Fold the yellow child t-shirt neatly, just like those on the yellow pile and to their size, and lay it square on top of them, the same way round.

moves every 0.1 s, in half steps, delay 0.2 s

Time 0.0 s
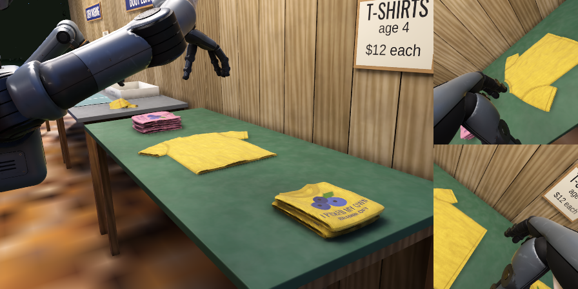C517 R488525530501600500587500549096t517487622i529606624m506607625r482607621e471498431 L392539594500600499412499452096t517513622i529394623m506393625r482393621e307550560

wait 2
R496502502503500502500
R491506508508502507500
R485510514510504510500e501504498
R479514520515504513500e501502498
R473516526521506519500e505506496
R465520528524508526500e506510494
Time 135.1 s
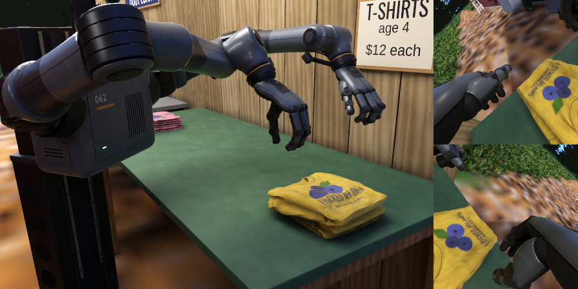C517 R536554445496600504578506438032t517523624i526571625m506571624r485571621e465499383 L582556481496600505460494591000t565403579i527418605m506413612r484417608e511508562

Rt515506500i501511501m500505502r500501500
Rt540525492i503533497m500522504r499512502
Rt550544477i505552486m500555496r497533501
Rt534558462i506554474m500566481r494558486
Rt500558458i504534479m500551475r495555477
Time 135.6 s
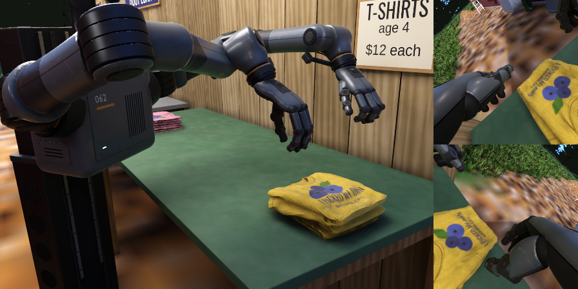C517 R536554445496600504578506438038t547537621i528595624m506587628r485579623e465499383 L582556481496600505460494591000t567405579i527419605m506415611r484421606e511508562

Rt487538472i502517486m500522485r496535477
Rt486517488i501507493m500509491
Rt492505498m500505495r499505494
Rt498501499
R497502498499496497500m500503498 L500502500500496500500
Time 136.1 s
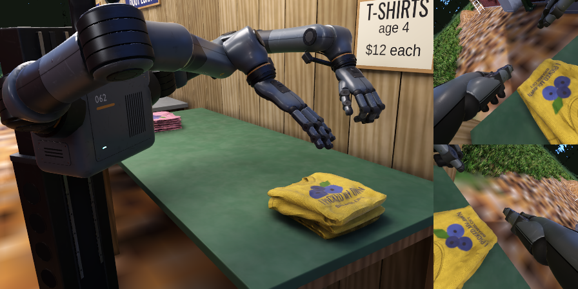C517 R536554445496600504578506438027t560602574i533642598m506649605r478642599e465499383 L582556481496600505460494591000t567405579i527419605m506415611r484421606e511508562

R492502498499494497500t499501500m500501499 L500502500498492499500
R489504496500492500500 L498504499498490499500
R486506496500490500500 L497506501500486500500
R482508494499488497500t501500500 L499508502501482498500
R479510492499486497500t499500500 L500508500499480497500
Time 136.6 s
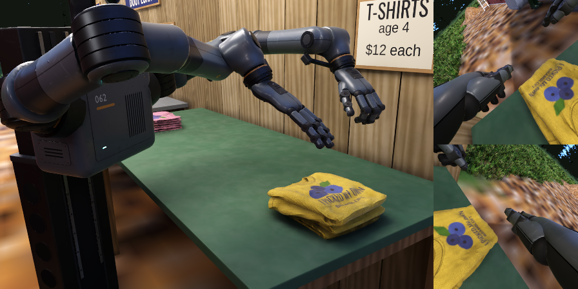C517 R534555445497600504581505442028t558603574i533642597m506653602r478644597e463499381 L582557481496600504454495589000t567405579i527419605m506415611r484421606e510508563

R475514490499484497500t499500500e479498476 L500512500498476499500
R474516492498482496500t499500500 L500514500498474499500
R473516491498480496500 L500514500499472497500
R473520491498478499500t498501500 L499516502499470497500
R473520491499478497500t500501500 L500518500498470499500
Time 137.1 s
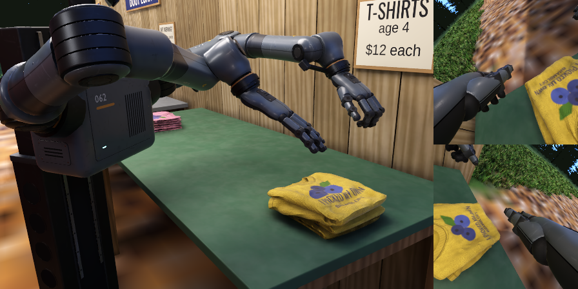C517 R528558443500600502589501455029t559602574i533642597m506653601r478644597e458500375 L582560481497600503436496577000t567405579i527419605m506415611r484421606e508508565

R473520491499478497500 L500518500498470499500
R474520492498480496500 L499520502499470497500
R474522492498480496500t501500500 L499520502499470497500
R476522493499478497500t499500500 L499520502498470499500
R476522493499478497500t499500500 L500520500498470499500
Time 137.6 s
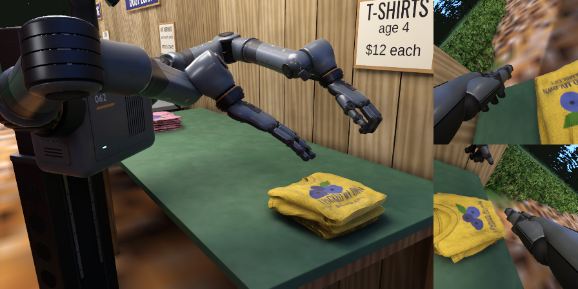C517 R521564440503600500596497474028t559603574i533642597m506653601r478644597e452503367 L582565481498600501417498556000t567405579i527419605m506415611r484421606e507509567

R476522493499480497500t497501500 L498520499500470500500
R478524494499480497500t498501500 L498520499501470498500e507500492
R480526495499478497500 L500522500499470497500
R480526495499480497500t502499500 L500520500498472499500
R484520495501484498500t501500500e478524483 L498518499500478500500
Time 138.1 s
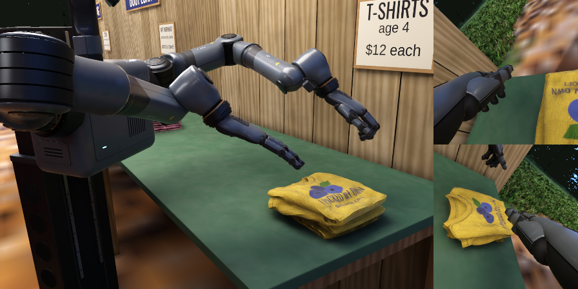C517 R515570439506600500600494494028t558603574i533642597m506653601r478644597e444507361 L582570482499600500405499530000t567405579i527419605m506415611r484421606e509510565

R489514496501488498500t499500500e480538482 L498514499500484500500
R491514504501488498500e490580485 L498510499500486500500
R490514506498488499500t499500500e490636485 L497510501500488500500e505504496
R489514498500490500500e479674497 L498512499500486500500
R487520490501488498500e460684514 L498516499500482500500
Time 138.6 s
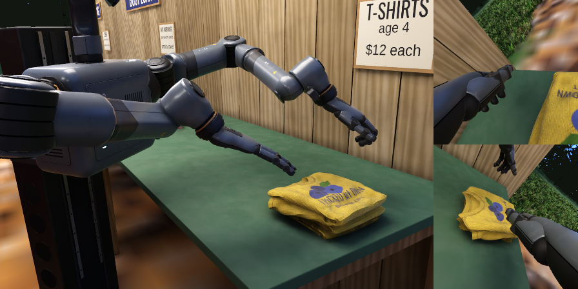C517 R511575439508600501599492508028t557603574i533642597m506653601r478644597e439518356 L582574482499600500401499512000t567405579i527419605m506415611r484421606e511512563

R484526491501486498500e450672531 L497520498500476500500
R482530494499482497500e443654546 L497522498501472498500
R481532496499480497500e438634554 L495526497501472498500
R481534496501480498500e437608556 L494528499500472500500
R481536496501478498500e439582550 L494530499498470499500
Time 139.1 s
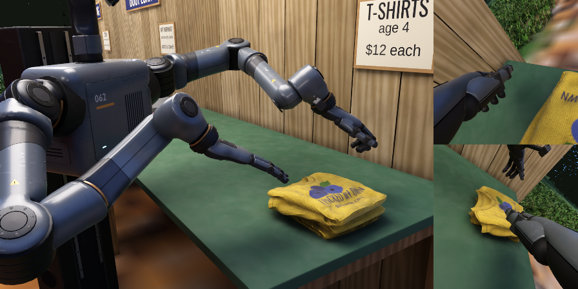C517 R508581437509600503597490522028t558603574i533642597m506653601r478644597e428563361 L581579481500600500400500491000t567405579i527419605m506415611r484421606e514514560

R483534497500478496500e444556537 L495528497498470499500
R483534497500480496500e450532522 L495526497500472500500
R485530498499482497500e459512506 L495524497500476500500
R487528499501484498500 L495524497500478500500
R490522501501488498500 L497520498500482500500
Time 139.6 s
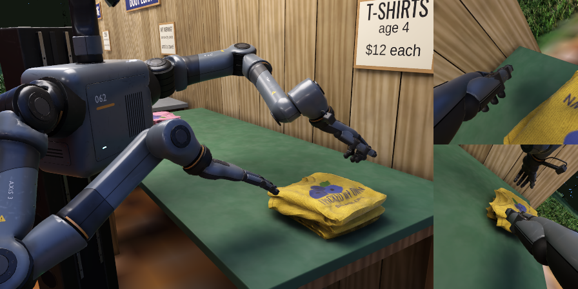C517 R503590436512599505591487540028t558603574i533642597m506653601r478644597e413583372 L579587481500600499406500465000t567405579i527419605m506415611r484421606e518518554

R493520500501490498500 L497516498500484500500
R494516499500492500500 L497512498500488500500
R497512498500494500500 L498510499500492500500
R498506499500496500500 L498506499500496500500
hold
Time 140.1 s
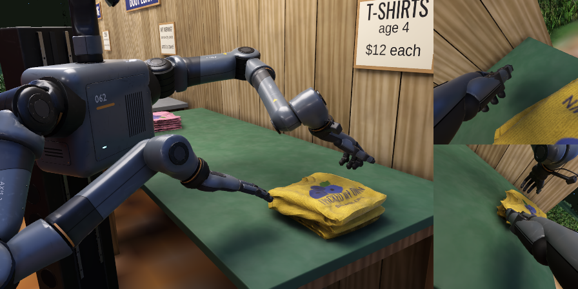C517 R501595436512599507586486549028t558603574i533642597m506653601r478644597e406582371 L578592480500600499413500451000t567405579i527419605m506415611r484421606e520521550

hold
R501508503 L490504497
R504518505 L481510493
R506522506 L475514490503500499500
R507520504 L476514489
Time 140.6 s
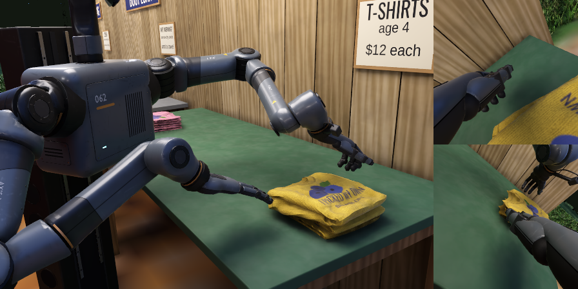C517 R501597436512599507586486550028t558603574i533642597m506653601r478644597e405582371 L577593479500600499413500450000t567405579i527419605m506415611r484421606e521522549

R507518504500502500500 L482512492
R509514505 L487512495
R509510508 L488512493
R512510507 L488512493
R510510506 L488512493
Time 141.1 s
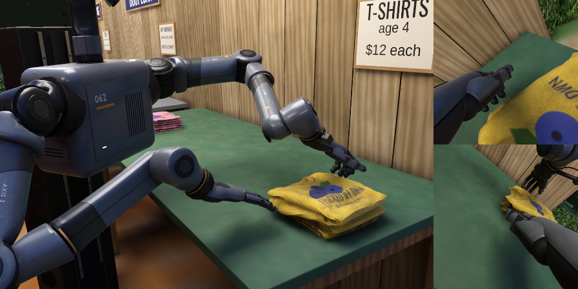C517 R503602437512599507586486549028t558603574i533642597m506653601r478644597e406584373 L572596477501600501413501450000t567405579i527419605m506415611r484421606e521523548

R510510506 L490510494
R514508508 L490508494
R517504510 L490506494
R519502511 L488506493e502496492
R519502511 L488504493
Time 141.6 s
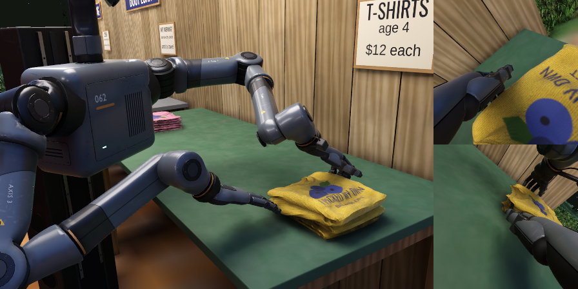C517 R507604439512599507586486549028t558603574i533642597m506653601r478644597e409585375 L569599476501600501413501450000t567405579i527419605m506415611r484421606e522525547

R516500509 L490500494
R512496507 L490496494
R512494507 L490496494
R512494507 L491494495
R514492508 L490496494
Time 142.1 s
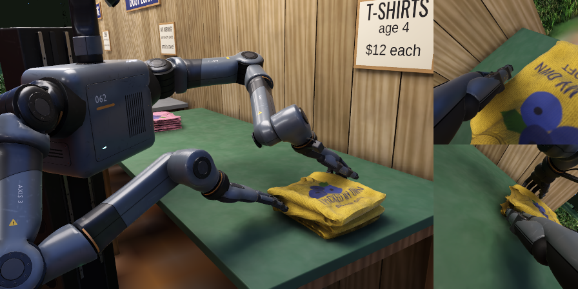C517 R511604442512599507586486549028t558603574i533642597m506653601r478644597e414587376 L566599474501600501413501450000t567405579i527419605m506415611r484421606e522524546

R514492508 L488496493
R514496508 L486498492
R513500505 L488498493
R510500506 L490500494
R509500505 L491500495
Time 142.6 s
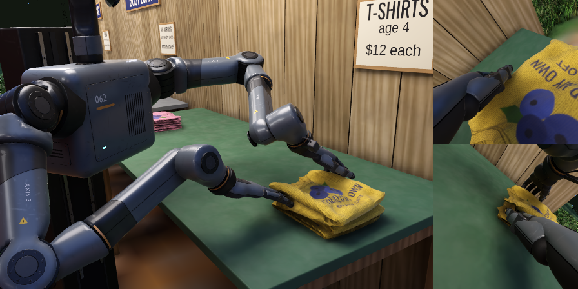C517 R515603444512599507586486549028t558603574i533642597m506653601r478644597e419587378 L563598472501600501413501450000t567405579i527419605m506415611r484421606e522524545

R505500503
hold
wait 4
Rm500501500 L500502500
R502502501
L498502499
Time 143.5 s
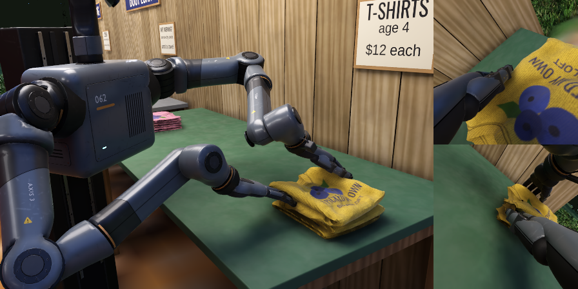C517 R516603445512599507586486549028t558603574i533642597m506653601r478644597e421587379 L561598471500600501413501450000t567405579i527419605m506415611r484421606e522525545

R500502500m500501499 L498502499
R500502500m500502498 L499502502
R500502500 L499502502
R500502500m500501498 L500502500
R500504500
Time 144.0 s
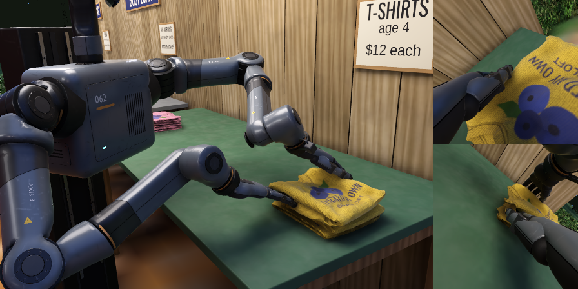C517 R517603445512599507586486549029t558603574i533642597m506654601r478644597e421587379 L561599472501600501413501450000t567405579i527419605m506415611r484421606e523525545

R503504502m500502497 L497502498
R507502504m500502496 L493502496
R509500505m500502496 L491502495i500501499
R509502505m500502495 L491500495
R509504505 L491500495
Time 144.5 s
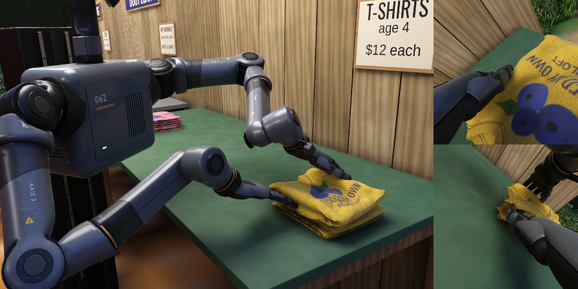C517 R518604445512599507586486549028t558603574i533642597m506652603r478644597e421587379 L560599471501600501413501450000t567405579i527419605m506415611r484421606e523525545

R509502505m500502495 L491502495
R509502505m500500498 L491502495
R509502505m500498501 L493502496i500500501
R505502503 L495502497
Rm500499502
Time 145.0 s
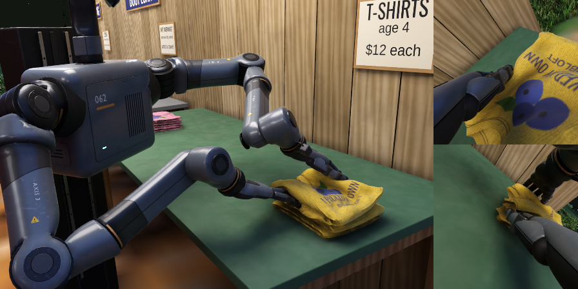C517 R520605447512599507586486549029t558603574i533642597m506654598r478644597e424587380 L558600470501600501413501450000t567405579i527419604m506415611r484421606e523526544

hold
hold
Rm500498503
Rm500498504
Rm500498504
Rm500499502
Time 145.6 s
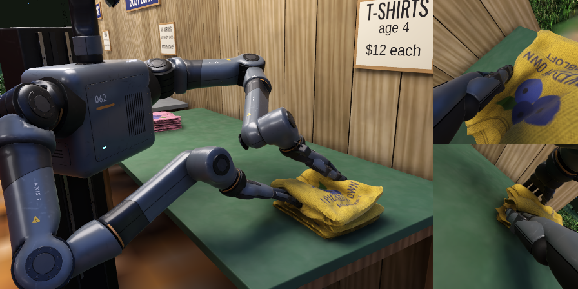C517 R520605447512599507586486549028t558603574i533642597m506652601r478644597e424587381 L558600469500600501413501450000t567405579i527419605m506415611r484421606e523526543

R500498500m500501500 L502498501
R498496499m500502499 L502494501499500502500
R498492499m500501499 L502492501
R498492499m500501499 L502490501
R495492497502498501500m500501499 L505490503
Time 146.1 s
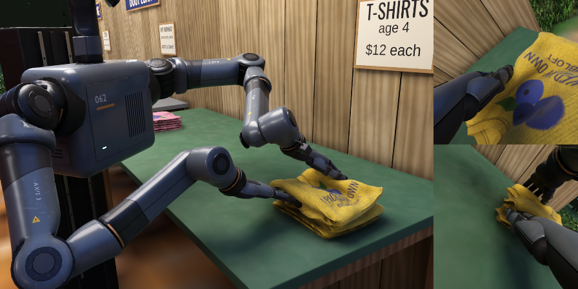C517 R520604447512599507586486549028t558603574i533642597m506653602r478644597e424587381 L558599470500600500413500450000t567405579i527419605m506415611r484421606e523526544

R488494493m500500499 L510492506
R484496491m500501499 L516496509
R483498490m500501498 L517496510
R483498490 L516496512
R481496489m500502498 L516496512
